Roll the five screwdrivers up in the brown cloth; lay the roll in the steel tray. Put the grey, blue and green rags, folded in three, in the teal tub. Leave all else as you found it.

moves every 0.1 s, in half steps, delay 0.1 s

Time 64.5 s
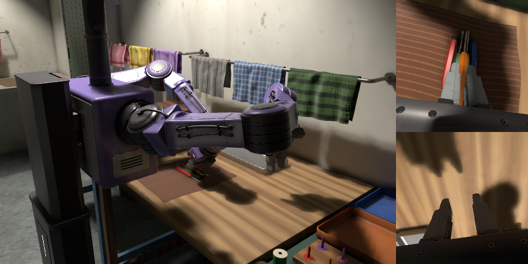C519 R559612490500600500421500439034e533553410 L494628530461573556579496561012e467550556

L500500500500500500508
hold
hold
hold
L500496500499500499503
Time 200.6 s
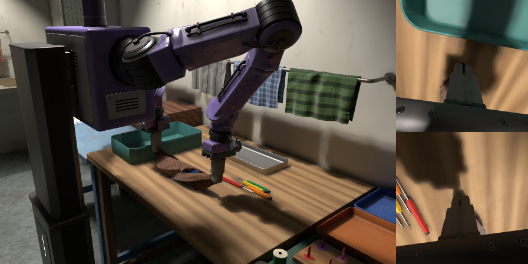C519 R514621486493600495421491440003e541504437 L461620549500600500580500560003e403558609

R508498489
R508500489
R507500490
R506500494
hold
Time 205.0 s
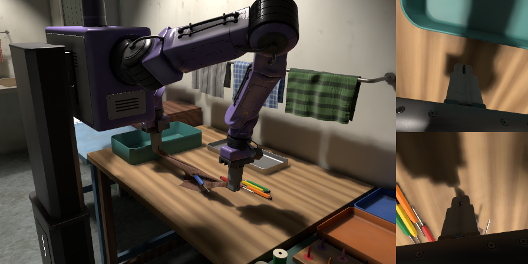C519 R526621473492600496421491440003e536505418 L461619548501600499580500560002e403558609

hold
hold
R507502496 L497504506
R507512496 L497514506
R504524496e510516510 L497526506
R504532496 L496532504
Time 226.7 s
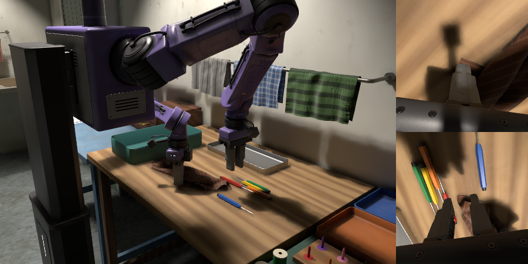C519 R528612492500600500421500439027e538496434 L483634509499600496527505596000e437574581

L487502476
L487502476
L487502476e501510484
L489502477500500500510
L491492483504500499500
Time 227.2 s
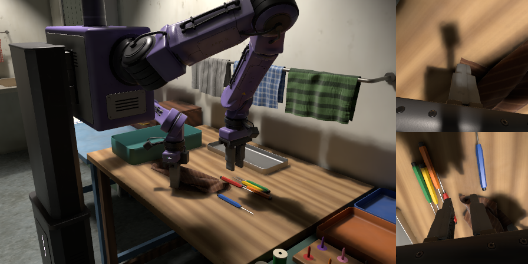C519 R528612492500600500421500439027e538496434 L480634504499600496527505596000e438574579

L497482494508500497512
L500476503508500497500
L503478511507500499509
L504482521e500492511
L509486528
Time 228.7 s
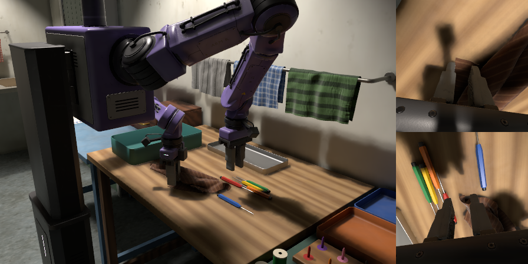C519 R528612492500600500421500439027e538496434 L479632506500600501534499594024e440572580

L503516508
L501514504
hold
hold
L499504501500500500497
L499504501499500501496
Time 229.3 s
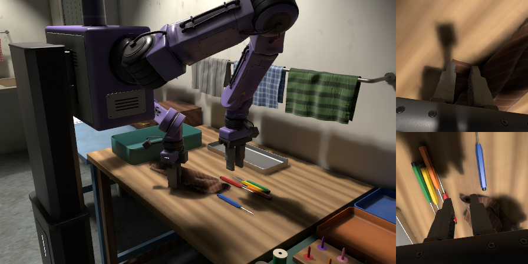C519 R528612491500600500421500439027e538496434 L480634507501600501534499594024e438574580

hold
L499504499499500501503
hold
hold
hold
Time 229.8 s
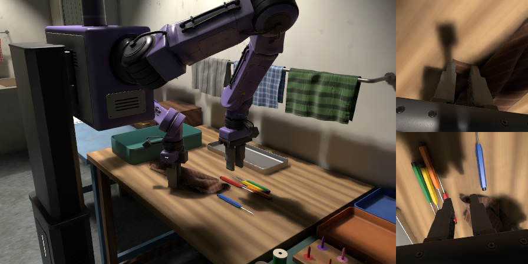C519 R528612491500600500421500439027e538496434 L480634507500600500534500594023e438574580

hold
L499504501500500500496
hold
L499504501
hold
L499504501500500503497
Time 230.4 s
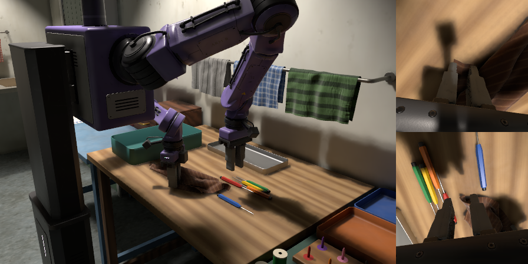C519 R528612492500600500421500439027e538496434 L480634508501600501534499594019e438574580

L500504503
hold
hold
hold
L499504501500500500497
L500504503
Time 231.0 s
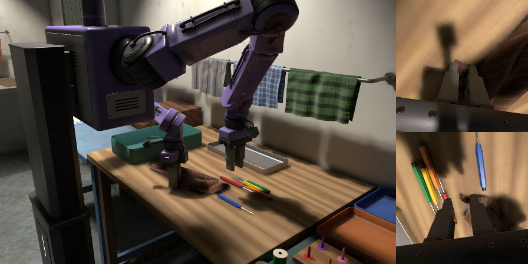C519 R528612491500600500421500439027e538496434 L480634508500600501534499594016e438573580

hold
hold
L499504501499500501497
hold
L499504501500500500497
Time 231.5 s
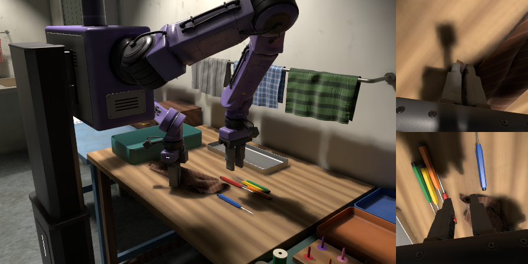C519 R528612491500600500421500439027e538496434 L480634508500600500534499594010e438573580

hold
L499504501500500500505
hold
hold
L500504503
L500504503500500503497
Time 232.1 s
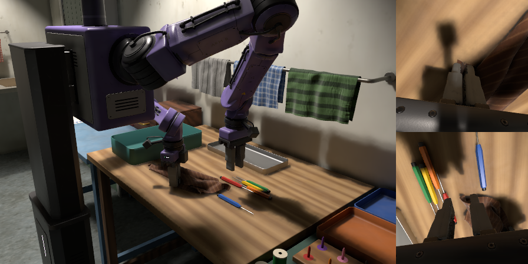C519 R528612491500600500421500439027e538496434 L480634508501600500535499594008e438573581

hold
L500504503501500501505
L500504503500498500500
hold
hold
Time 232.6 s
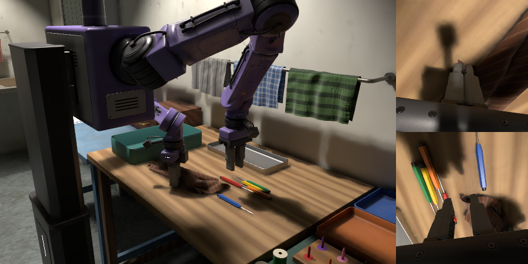C519 R528612491500600500421500439027e538496434 L480634508500600500534499594005e438573580

hold
L500504503500500500497
hold
hold
L500504503501500501504
L500504503501500501497
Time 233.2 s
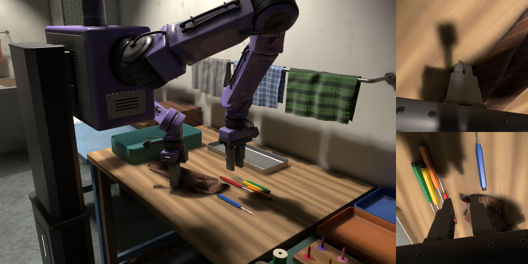C519 R528612491500600500421500439027e538496434 L480634508501600500534500594002e438573581

hold
hold
L500504503500500500505
hold
hold
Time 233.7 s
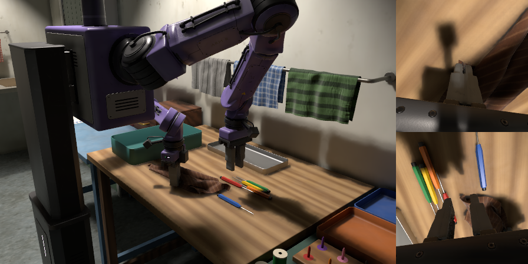C519 R528612491500600500421500439027e538496434 L480634509501600501534499594002e438573581

hold
hold
L497492500499502501500e500502500
L494480497501504501500e503498503
L493468496500506500500e507492504
L493462496500508500500e510486507
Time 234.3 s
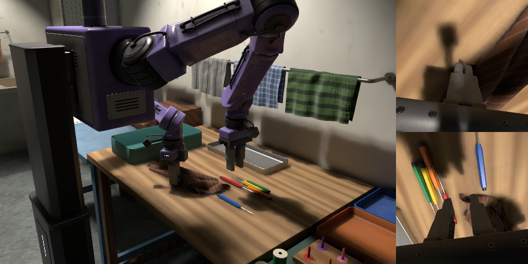C519 R528612492500600500421500439027e538496434 L479632508500600500536499593002e438573581

L493458501500514500500e509482511
L490456510501518501500e506480517
L485450521501522501500e500474528
L479448533500526500500e492472537
L472444543500528500500e483468548
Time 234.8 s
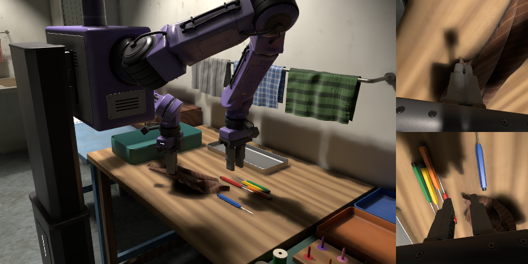C519 R528612491500600500421500439027e538496434 L477622510500600501547499588002e439569584

L468444550500528500500e476466552
L466442554501528501500e472462554
L465442555501526501500e468462553
L466444557501524501500e464462551
L469446557501520501500e461462548
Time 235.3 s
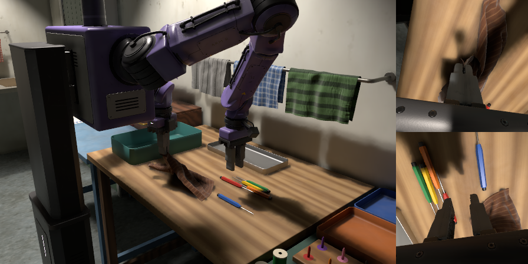C519 R528612492500600500421500439027e538496434 L470609522501600500565499576002e434561596

L474448558500518503500
L478448562500516503500
L479450567501516501500
L481450571500514500500e437462541
L482450575500514500500e430466537
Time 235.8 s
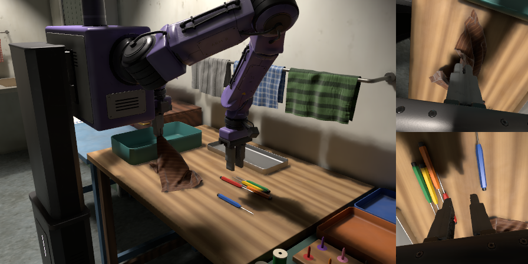C519 R528612492500600500421500439027e538496434 L465597536501600500575499566002e423552607

L484452574500514500500e428470530
L489466551e453474519
hold
L500498506501502501500
hold
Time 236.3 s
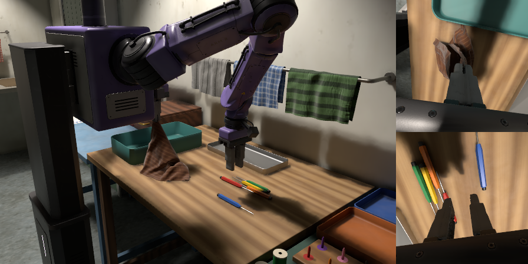C519 R528612492500600500421500439027e538496434 L462589547501600500579499561002e411546613

hold
hold
hold
hold
hold
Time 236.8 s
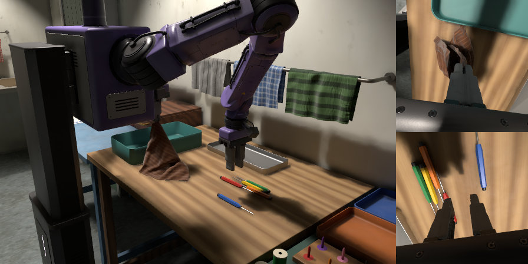C519 R528612492500600500421500439027e538496434 L462590547500600500580499560002e411546613

hold
hold
hold
R470488502500506500500 L521510513500504500500
R441478506500512500500 L543520525500510500500
R421472509500516500500e492472528 L557528536500514500500e506524491
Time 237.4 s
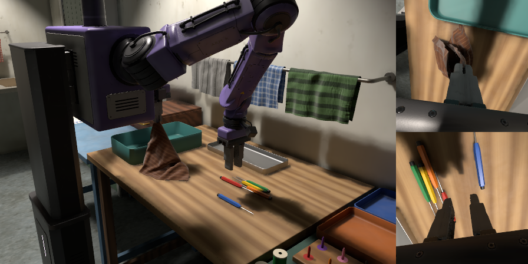C519 R526611492500600500419500441027e537496434 L464591548500600501580499559002e411546613

R417474513500518500500e492474537 L558528538500516500500e506528489
R418478515500518500500e493478547 L557530536499516499500
R420482519500518500500e492478557 L557530534500514497500
R424488523499516501500 L555530532501514499500
R444492520499512501500 L551528531501514499500
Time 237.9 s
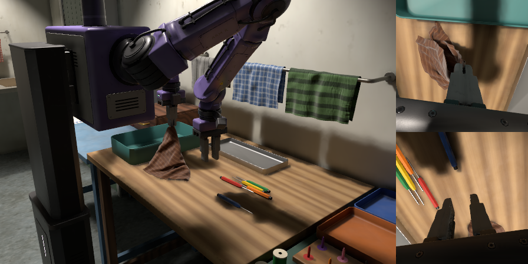C519 R507606495501600500412501452027e536490444 L477597556500600500587500550002e413552610

R470496513500508503500 L534520522
R490500504
hold
L500498497
hold
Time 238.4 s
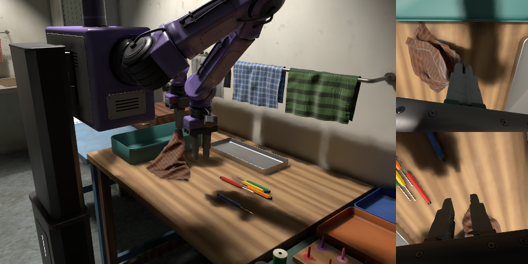C519 R502605497499600500410499457027e535488451 L483601560500600500589500545002e415554609

hold
hold
R486506528499512499500 L514510508500506500500
R472512554499526499500 L528520517500510500500
R460518575500536500500e487512605 L537528525500514500500e511522486
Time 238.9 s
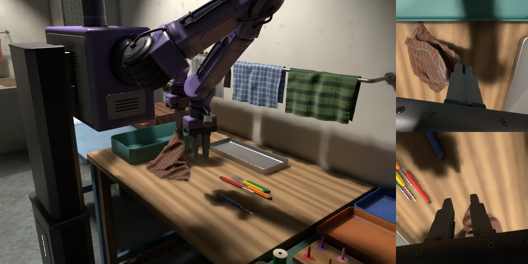C519 R501606500500600500408500460027e535488452 L484601560500600501590500543002e415554609

R452518580500538500500e482516601 L537530528499514499500e510524484
R450518577501538499500e478518596 L537528528500514500500e510522484
R448518570501538499500 L537528522500514500500
R445520567503538500500 L538526524501512499500
R444522565501538501500 L538528524500512500500
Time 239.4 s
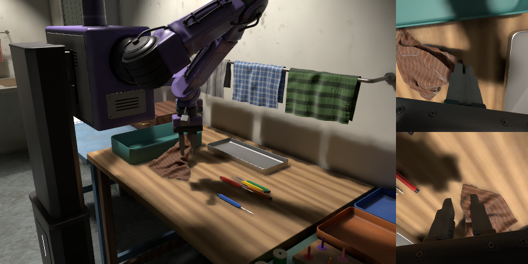C519 R490610517501600499401501488027e530491476 L493608566499600500594500534002e418559605

R440522564501538501500e458522577 L538528527500512500500
R437522561501538501500e455522571 L537528525500514500500
R435520557501538501500e450522568 L538528524500514497500
R434522553500540500500e447522565 L536524521500514497500
R431522550500540500500e442522561 L524516515
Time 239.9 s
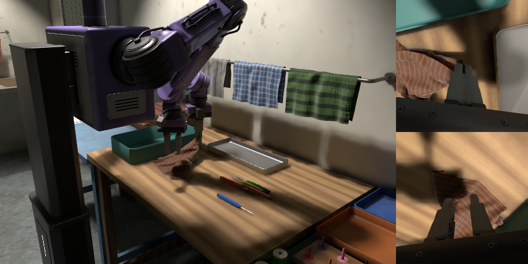C519 R477615531500600499402500518027e520496494 L501614572500600500597501524002e423561602

R432522546501536499500e442522556 L511508508
R452514531503524500500e459514536
R476506516
R494502503501504501500
hold
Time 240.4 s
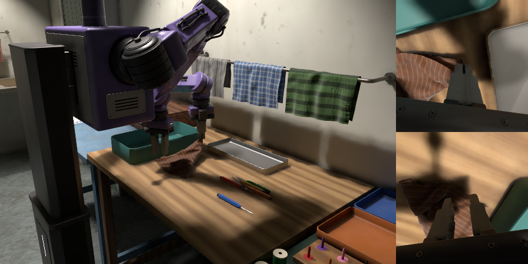C519 R466618538501600500408501538027e509500504 L503616573500600500598500521002e424562601

hold
hold
hold
hold
R493502516500512500500e500514506
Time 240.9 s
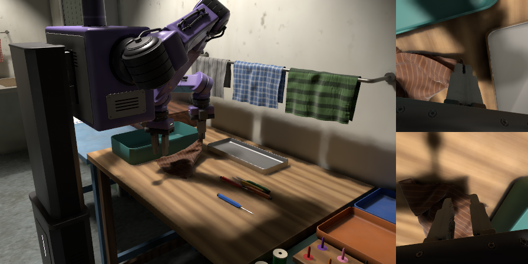C519 R466618538500600500408500538027e509500504 L503616573500600500598500521002e424562601

R485504533500524500500e504530510
R479508544500534500500e503542514
R482512544500536500500e503546514
R485516538500536500500e502546513
R488518533500536500500e504548510
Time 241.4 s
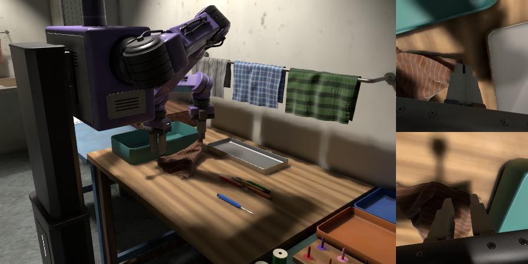C519 R463620546500600499417500556027e510507506 L503616573500600500598500521002e424562601

R490522527500534500500e503546508
R495526525500530500500e506550506
R497532520501524499500e510554501
R499534513503520500500e513556498
R500532506501514501500e511548497 Le500504497
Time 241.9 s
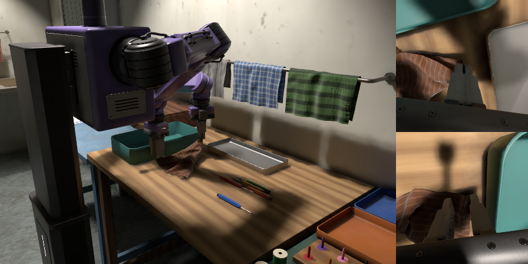C519 R461626551500600499433501574027e511518508 L503616573500600500598500521002e424562601

R499532501e507538499
R499532499e501536499
R500528500e501534499
R500518500e501526499
Re501516499
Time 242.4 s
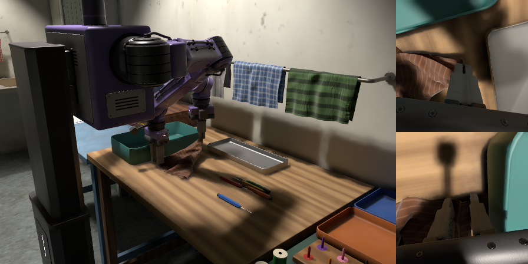C519 R461633552500600499437500577027e512527508 L503616573500600500598500521002e424563600

hold
R500500500
hold
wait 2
R500504500
R500506500500500500497
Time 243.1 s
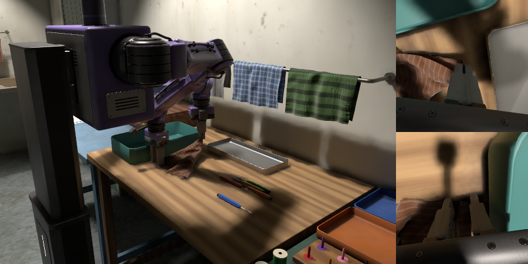C519 R461634552500600500436500577027e513529507 L504616573500600500598500521002e424563600

R500506500500500500497
R500502500501500499497
hold
R500500500500500500497
hold
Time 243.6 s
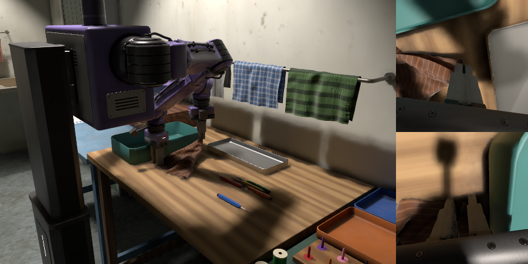C519 R461634552500600500436500577018e512530508 L504616573500600500598500521002e424563600

hold
hold
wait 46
R500500500500500500497
R499500501500500500497
R499500501500500500497
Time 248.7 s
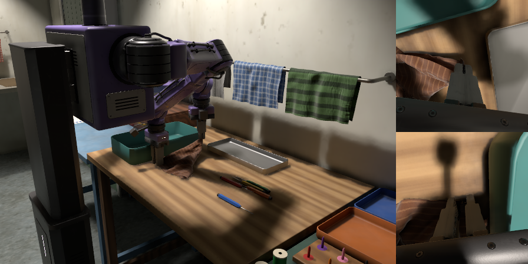C519 R461634552500600500437500577015e512530508 L504616573500600500598500521002e424563600

hold
hold
hold
R499502499500500500497
hold
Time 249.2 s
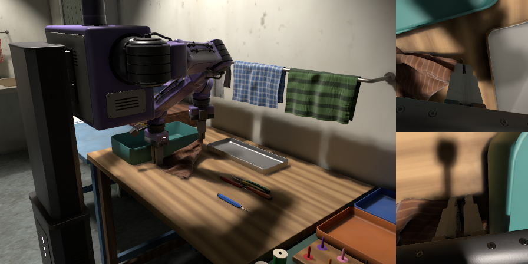C519 R461634552500600500437500577012e512530508 L504616573500600500598500521002e424563600

hold
R500500500
R500500500500500500497
hold
R500500500500500500504
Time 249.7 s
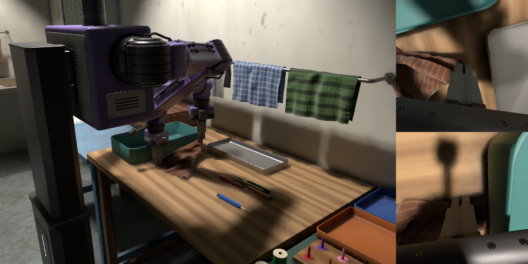C519 R461634552500600500437500577003e512530508 L504616573500600500598500521002e424563600

hold
R499500501500500500497
hold
hold
hold
hold
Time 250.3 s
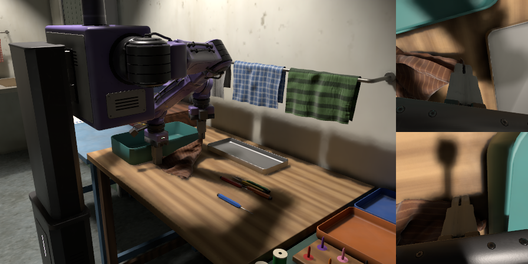C519 R461634552500600500437500577002e512530508 L504616573500600500598500521002e424563600

R500500500500500500506
hold
hold
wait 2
R508478480500496500500 L497486503
R517454463500494500500e534460477 L494472506500498500500e499492507
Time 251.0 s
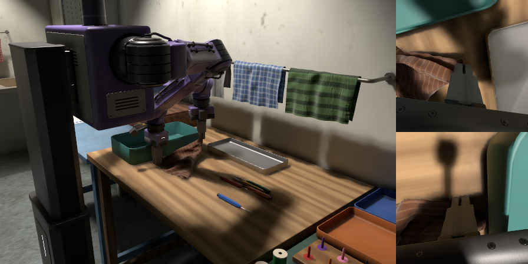C519 R461634552500600500436500577002e512530508 L503616573500600500598500521002e424563600

R525434452500494500500e545444469 L494460509e497484514
R527430453500492500500e544444464 L493458507500496500500e499482516
R528428457499488499500e539442463 L494456509500496500500e499476516
R528426463499482499500e538444459 L493454510500494500500e500476514
R527422467497478500500e535446456 L493452510499494501500e500474514
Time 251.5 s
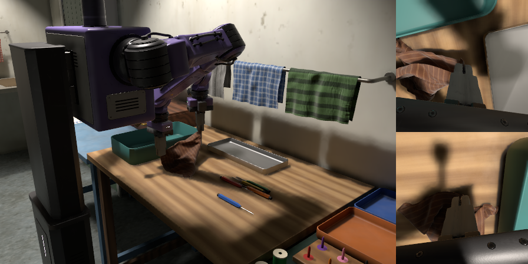C519 R466620543500600500431500572002e520519501 L502607575501600500597499524002e423559603

R527420470499474501500e534448452 L493450507499492501500e500472514
R528418472500472500500e531450449 L493448507501492501500e500470514
R528418474500472500500e529452447 L493448507501492501500e500470514
R528420474499472499500e525456446 L493450507500492500500
R531424474499470499500e525462443 L493452510500492500500
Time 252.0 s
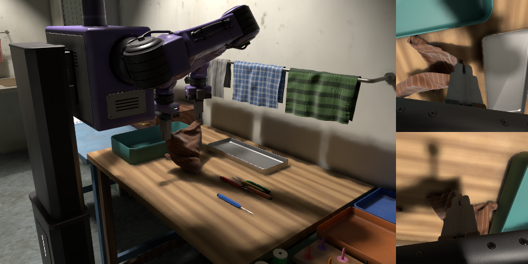C519 R472602536500600501418500557002e528507490 L501596577500600500596500529002e423553606

R534428474499468499500e526470439 L492450509500492500500
R541434473497464500500e529478433 L493448507500490500500
R549438473497462500500e531484429 L493450504500488500500
R558442476500460500500e529490425 L493450504499488501500
R563444478500458500500e526498425 L492452506500488500500
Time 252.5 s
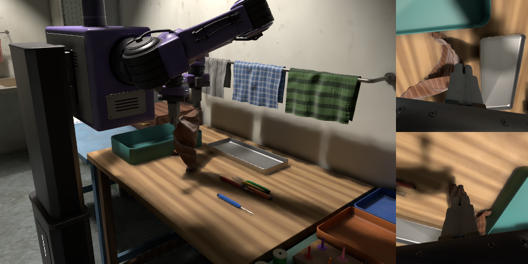C519 R481586530500600500406500533002e534500475 L499584579501600500593499537002e422546609

R568446483499458499500 L492452506500488500500
R569448487499458499500 L492454506500490500500
R569450492499460499500 L493454504499490501500
R566452498500460500500 L492456503499490501500
R564452504500460500500e510510459 L493456501501488501500
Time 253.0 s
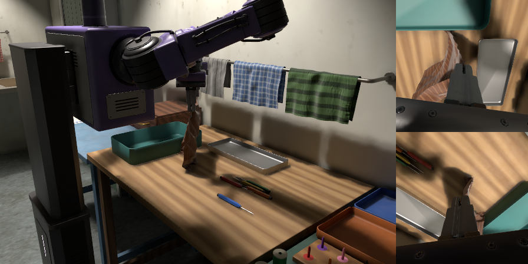C519 R496574527500600500400500501002e539500459 L497574580500600500590500545002e422538612

R564454509500458500500e508512469 L493456499500488500500
R564456512499458499500e506512480 L493456499500488500500
R565458514499458499500 L493458499500488500500
R567458518500460500500 L493458499500488500500
R567460524500460500500 L493458499500488500500e503472500
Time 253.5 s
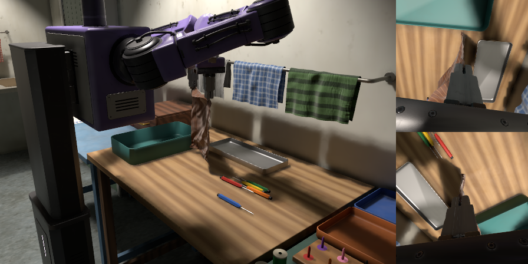C519 R511564529500600500405500469002e541502451 L495564580500600500585500553002e421530613

R567462526501460499500 L494460500500488500500
R568464531501458499500 L494462500500490500500
R564466532501460499500e502512518 L494466500500490500500
R544476524499472499500 L496476499
hold
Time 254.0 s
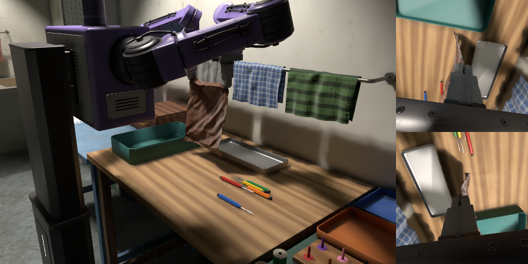C519 R526555535500600500419500441002e541503452 L494555579501600500580499560002e421524613

hold
hold
hold
R500500500
hold
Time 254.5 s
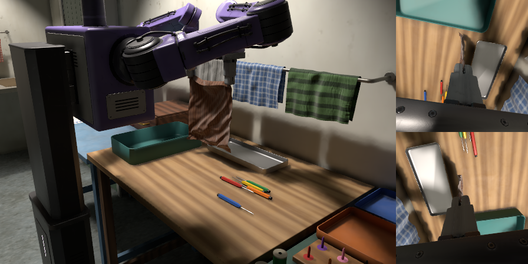C519 R527555536501600500421500439002e541504454 L494555579500600500580500560002e421523613

hold
hold
hold
hold
hold
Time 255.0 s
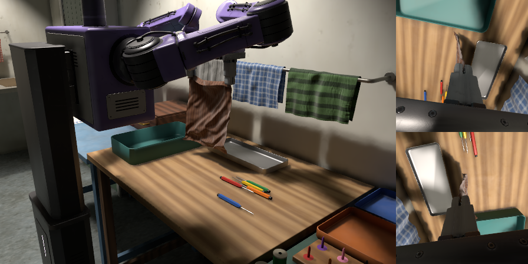C519 R527555536500600500421500439002e541504454 L494555579500600500580500560002e421523613

hold
hold
hold
hold
hold
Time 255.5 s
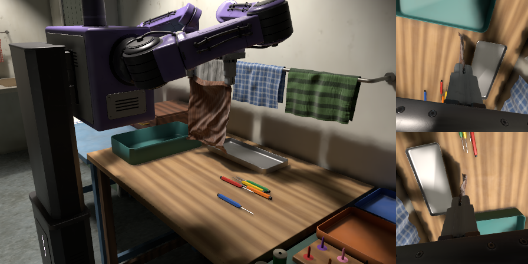C519 R527555536500600500421500439002e541504454 L494555579500600500580500560002e421523613

hold
hold
hold
hold
hold
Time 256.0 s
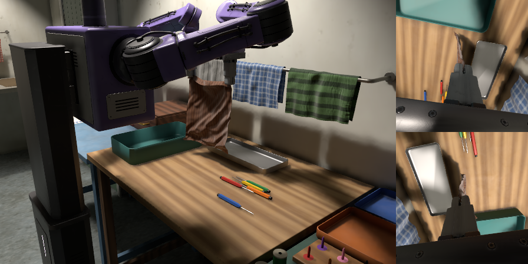C519 R527555536500600500421500439002e541504454 L494555579500600500580500560002e421523613

hold
hold
hold
hold
hold
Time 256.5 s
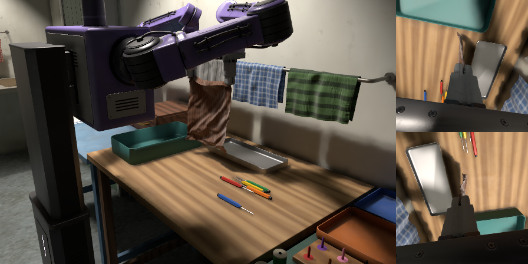C519 R527555536500600500421500439002e541504454 L494555579500600500580500560002e421523613

hold
hold
hold
hold
hold
